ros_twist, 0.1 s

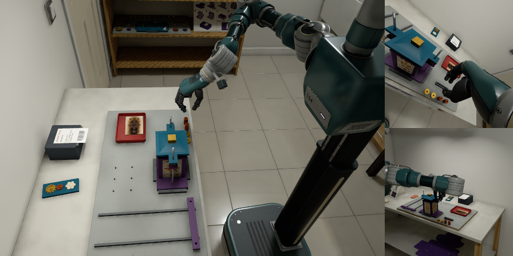R 418 -230 203, -1 0 -100, 100 -10 -1, 20, tips 15 30 124, 23 65 126, 6 65 125, -10 40 65, -22 39 59. Base. Camera 609 552 916, -18 -68 -71, -98 20 6

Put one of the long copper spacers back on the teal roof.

twist: {linear: {x: -0.019, y: -0.131, z: -0.190}, angular: {x: 0.00, y: 0.00, z: 0.00}}
gripper: {position: 0.023}
thumb: {thumb_x: 0.000, thumb_y: 0.000, thumb_z: 0.000}
index: {index_x: 0.000, index_y: 0.000, index_z: 0.000}
middle: {middle_x: 0.000, middle_y: 0.000, middle_z: 0.000}
ring: {ring_x: 0.000, ring_y: 0.000, ring_z: 0.000}
little: {little_x: 0.000, little_y: 0.000, little_z: 0.000}
cmd_vel: {linear: {x: 0.000, y: 0.000}, angular: {z: 0.00}}
